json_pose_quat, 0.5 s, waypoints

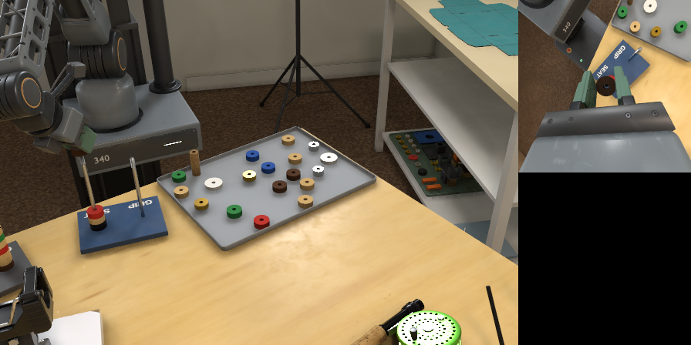R 409 -88 213, -47 44 -76, 68 73 0, 31. Base. Camera 1396 -92 729, -79 28 -55, 36 93 -4
{"arm": {"position": [0.409, -0.088, 0.213], "rotation": [0.319, -0.342, -0.875, -0.126], "gripper": 0.031}, "base": [0.000, 0.000, 0.000]}

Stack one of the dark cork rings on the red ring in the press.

{"arm": {"position": [0.409, -0.089, 0.143], "gripper": 0.025}}
